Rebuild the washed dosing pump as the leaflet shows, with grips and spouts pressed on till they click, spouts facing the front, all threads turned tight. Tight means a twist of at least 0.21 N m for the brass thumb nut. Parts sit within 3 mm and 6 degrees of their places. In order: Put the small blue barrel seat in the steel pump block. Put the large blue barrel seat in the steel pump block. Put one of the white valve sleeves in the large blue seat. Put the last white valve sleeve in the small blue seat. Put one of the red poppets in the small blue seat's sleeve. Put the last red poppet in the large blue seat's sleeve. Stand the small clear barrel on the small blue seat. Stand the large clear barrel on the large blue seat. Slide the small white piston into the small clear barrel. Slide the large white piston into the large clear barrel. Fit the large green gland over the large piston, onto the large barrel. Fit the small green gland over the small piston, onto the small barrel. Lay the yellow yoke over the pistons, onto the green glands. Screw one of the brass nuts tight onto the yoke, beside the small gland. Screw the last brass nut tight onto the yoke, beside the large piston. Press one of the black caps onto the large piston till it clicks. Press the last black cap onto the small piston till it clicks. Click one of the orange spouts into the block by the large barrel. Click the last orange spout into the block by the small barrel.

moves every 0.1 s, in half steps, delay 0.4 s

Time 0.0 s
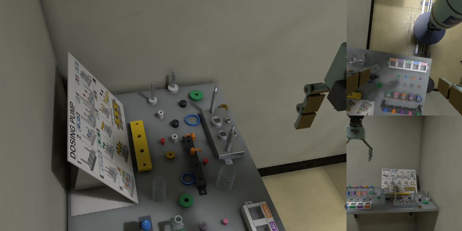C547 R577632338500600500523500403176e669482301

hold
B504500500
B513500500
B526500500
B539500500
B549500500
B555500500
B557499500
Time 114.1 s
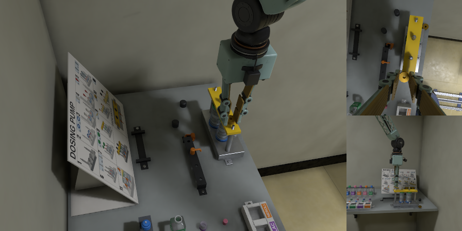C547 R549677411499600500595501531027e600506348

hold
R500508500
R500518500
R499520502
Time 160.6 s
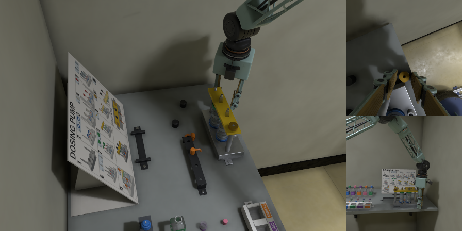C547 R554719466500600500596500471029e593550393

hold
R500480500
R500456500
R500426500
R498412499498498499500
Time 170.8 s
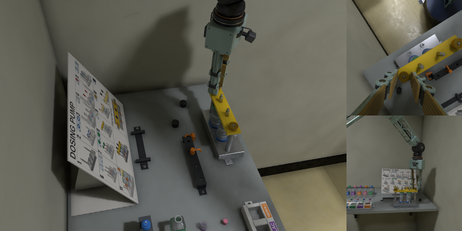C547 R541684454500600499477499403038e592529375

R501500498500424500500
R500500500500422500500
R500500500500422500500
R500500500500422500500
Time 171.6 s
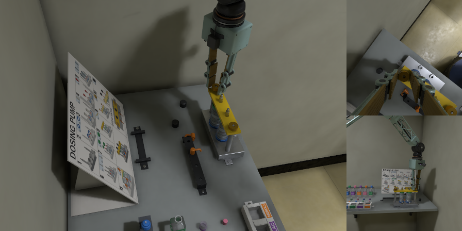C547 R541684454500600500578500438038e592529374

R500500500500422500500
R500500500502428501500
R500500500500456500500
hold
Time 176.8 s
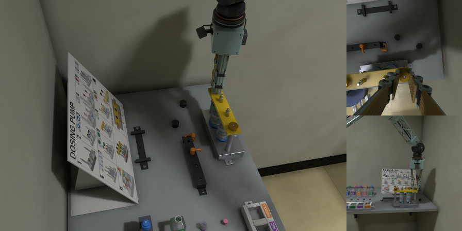C547 R541685454500600500504500600027e592529374

R498496499499578502500
R498496499500576500500
R498496499499550502500
R498496499499518502500
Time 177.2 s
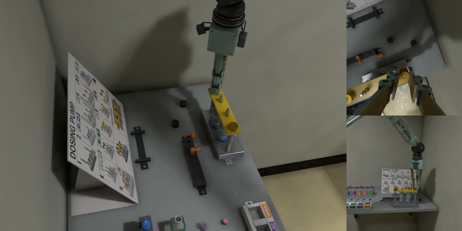C547 R541685454500600500542500591027e592529374

hold
hold
R498496499500500500510
hold
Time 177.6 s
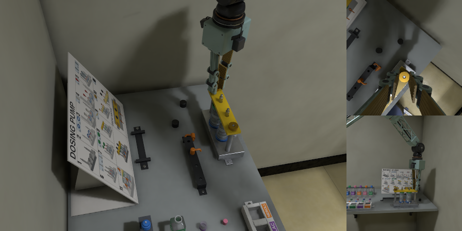C547 R541685454500600500573500569027e592529374

hold
hold
R500502500499486502500
R500502500499456502500
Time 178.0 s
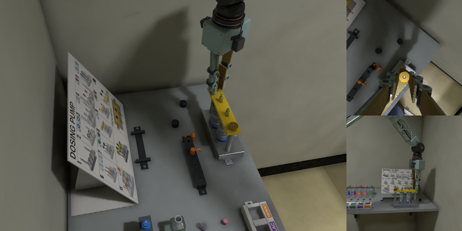C547 R541684454500600500573500568037e592529374

R502500501500432500500
R500500500500422500500
R500500500500422500500
R500500500500422500500
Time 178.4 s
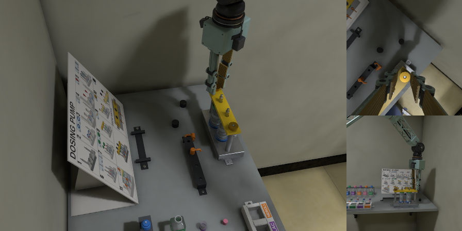C547 R541684454500600500556500583037e592529374

R500500500500422500500
R500500500500422500500
R500500500500422500500
R500500500500422500500
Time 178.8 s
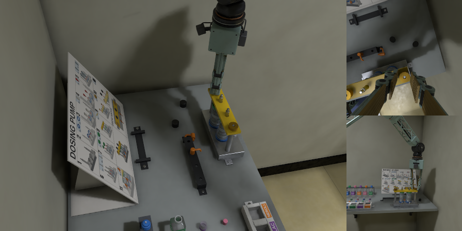C547 R541684454500600500506500600037e592529374

R500500500500422500500
R500500500500422500500
R500500500500422500500
R500500500500422500500
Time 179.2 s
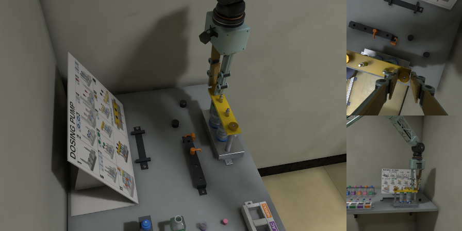C547 R541684454500600500448500586037e592529374

R500500500500422500500
R500500500500422500500
R500500500500422500500
R500500500500422500500
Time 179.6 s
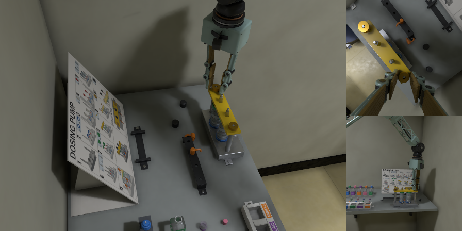C547 R541684454500600500406500534037e592529374

R500500500500422500500
R500500500500422500500
R500500500500422500500
R500500500500422500500
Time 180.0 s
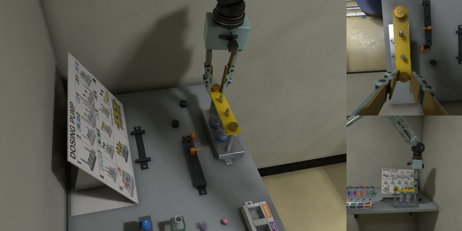C547 R541684454500600500403500475037e592529374

R500500500500422500500
R500500500500422500500
R500500500500422500500
R500500500500422500500
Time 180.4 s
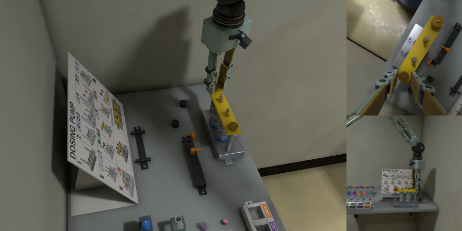C547 R541684454500600500435500424037e592529374

R500500500500422500500
R500500500500424500500
R500500500500422500500
R500498500500422500500
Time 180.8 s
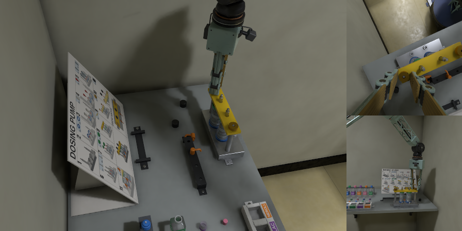C547 R541684454500600500482500402037e592529374

R500498500500422500500
R500500500500422500500
R500502500500422500500
R500500500500422500500
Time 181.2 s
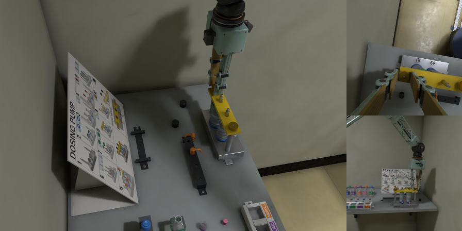C547 R541684454500600500548500412037e592529374

R501500498500422500500
R500500500500422500500
R500500500500426500500
R500500500500452500500
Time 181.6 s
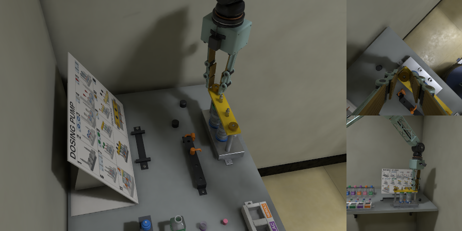C547 R541684454500600500585500448037e592529374

hold
hold
R500500500500500500481
hold
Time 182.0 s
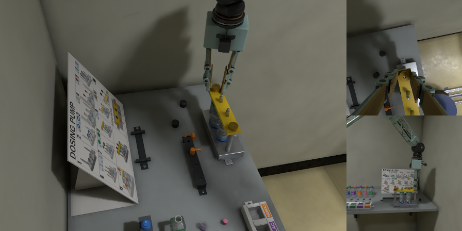C547 R541684454500600500600500496037e592529374

hold
hold
hold
hold
R500500500500504500500
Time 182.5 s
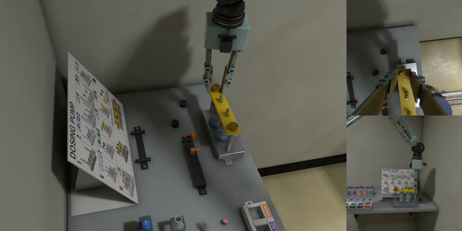C547 R541684454500600500600500497027e592529374

R500500500500530500500
R500500500500562500500
R500500500500576500500
R500498500500578500500
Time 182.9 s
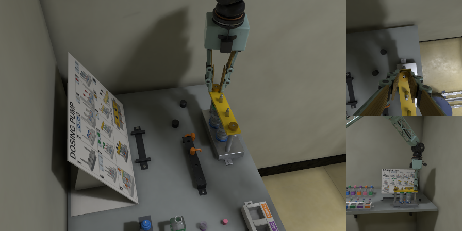C547 R541684454500600500600500497027e592529374

R500498500500578500500
R500498500500578500500
R500498500500578500500
R501498498500578500500
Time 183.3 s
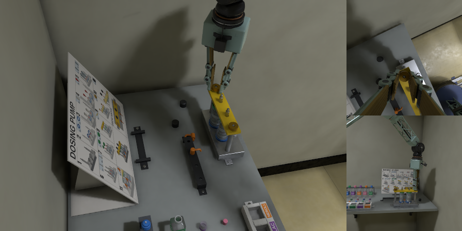C547 R541684454500600500584500446027e592529374

R501498498500580500500
R501498498500578500500
R501498498500578500500
R501498498500578500500
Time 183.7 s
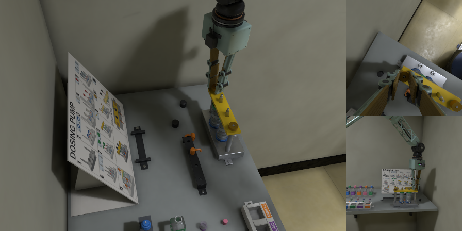C547 R541684454500600500539500408027e592529374

R501498498500578500500
R501498498500578500500
R502498497500578500500
R502498497500578500500
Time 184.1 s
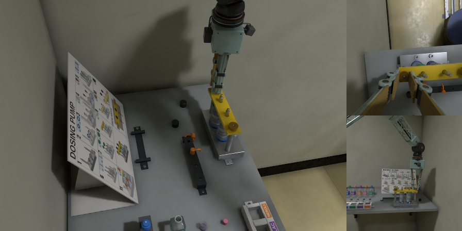C547 R541684454500600500487500401027e592529375

R502498497500578500500
R502498497498578499500
R501498496498578499500
R501498496498578499500
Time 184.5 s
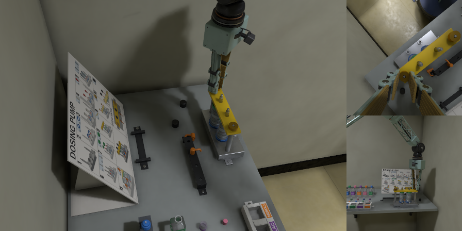C547 R541684454500600500427500431027e592529374

R501498496500578500500
R501498496500578500500
R499498497497578501500
R499498497497578501500
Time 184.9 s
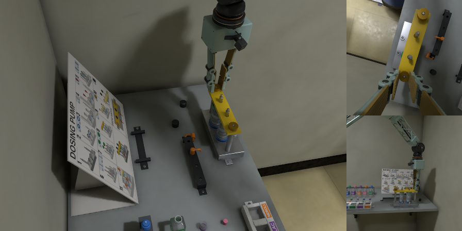C547 R541684454500600500403500477027e592529374

R499498497499578502500
R498498496500578500500
R498498496499578502500
R498498496499578502500
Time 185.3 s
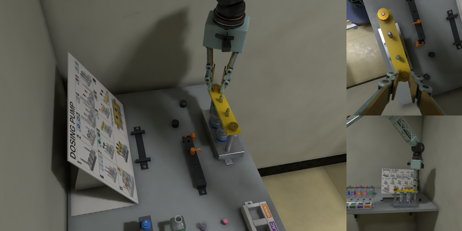C547 R541684454500600500407500537027e592529375

R499498497499578502500
R497498498499576502500
R497498498500578500500
R497498498500578500500
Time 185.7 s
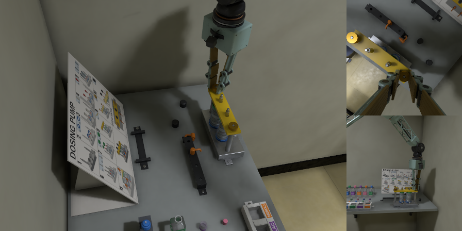C547 R541684454500600500444500583027e592529374

R497498498499578502500
R498498499499578502500
R498498499499578502500
R498498499500578500500
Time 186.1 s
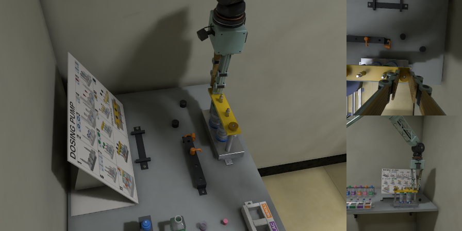C547 R541684454501600500509500600027e592529374

R498498499500560500500
R498498499501528503500
hold
R498496499500500500500
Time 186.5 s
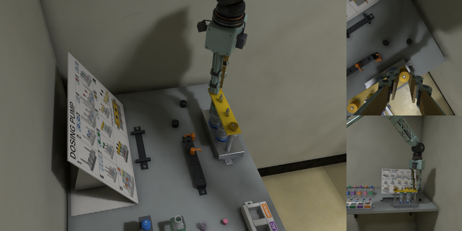C547 R541685454500600500558500582027e592529374

hold
hold
R498496499500500500510
hold
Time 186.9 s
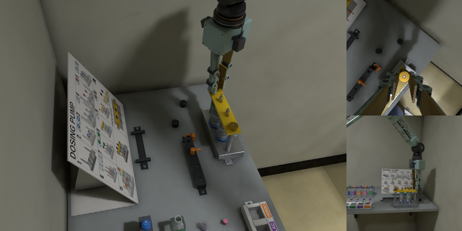C547 R541685454500600500573500568027e592529374

hold
hold
hold
hold
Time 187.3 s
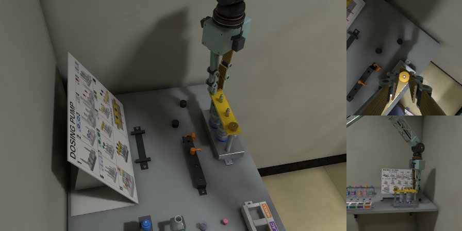C547 R541684454500600500573500568028e592529374

R500502500500480500500
R500502500500448500500
R500500500500428500500
R500498500500422500500
R500500500500422500500
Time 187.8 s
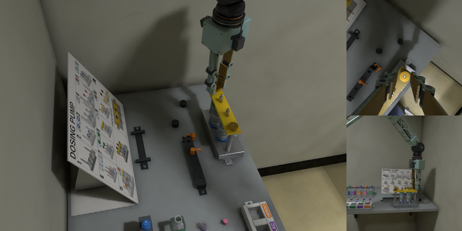C547 R541684454500600500572500570037e592529374

R499500502500422500500
R500500500500422500500
R500500500500422500500
R500500500500422500500
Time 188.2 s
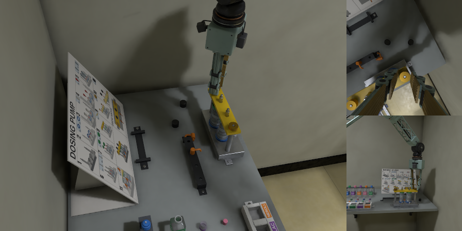C547 R541684454500600500525500597037e592529374

R500500500500424500500
R500500500500422500500
R500500500500422500500
R500500500500422500500
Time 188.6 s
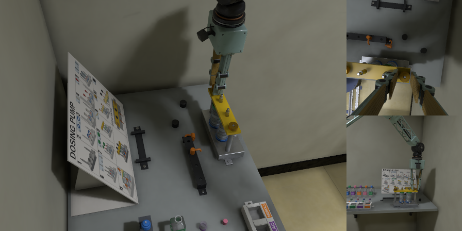C547 R541684454500600500459500591037e592529374

R500500500500422500500
R500500500500422500500
R500500500500422500500
R502500501500422500500
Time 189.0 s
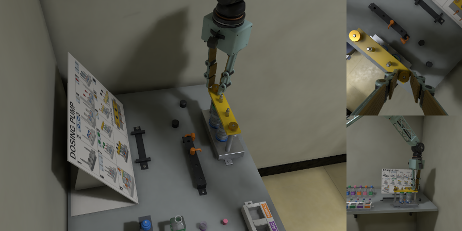C547 R541684454500600500419500558037e592529374

R502500501500422500500
R500500500500422500500
R500500500500424500500
R500500500500422500500
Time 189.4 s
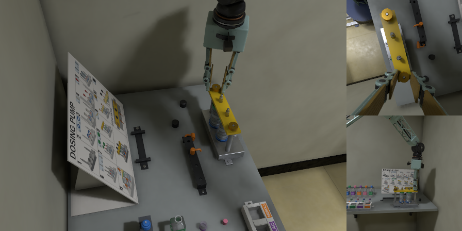C547 R541684454500600500400500494037e593529374

R500500500500422500500
R500500500500422500500
R500500500500422500500
R500500500500422500500
